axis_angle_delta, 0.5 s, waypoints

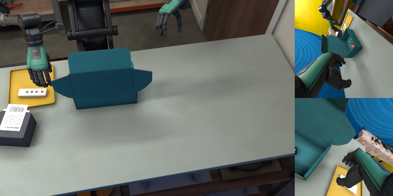R 526 -170 913, 1 7 -100, 100 -5 0, 54, tips 15 12 125, 21 81 126, 4 81 125, -13 81 121, -27 84 109. L 461 325 1012, 53 11 -84, -19 98 1, 54, tips 15 -12 125, 21 -82 125, 4 -82 125, -13 -83 122, -28 -85 109. Base. Camera 1354 64 1885, -56 11 -82, 18 98 1

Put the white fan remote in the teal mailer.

right position: -0.9 -8.8 -4.8; rotation: -0.02 0.06 -1.00 5.9; gripper: 5.4; thumb: 0.0 0.0 0.0; index: 0.0 0.0 0.0; middle: 0.0 0.0 0.0; ring: 0.0 0.0 0.0; little: 0.0 0.0 0.0
left position: 0.0 0.0 0.0; rotation: -0.77 0.56 0.29 0.1; thumb: 0.0 0.0 0.0; index: 0.0 0.0 0.0; middle: 0.0 0.1 0.0; ring: 0.0 -0.1 0.0; little: 0.0 0.0 0.0
base: 0.0 0.0 0.0
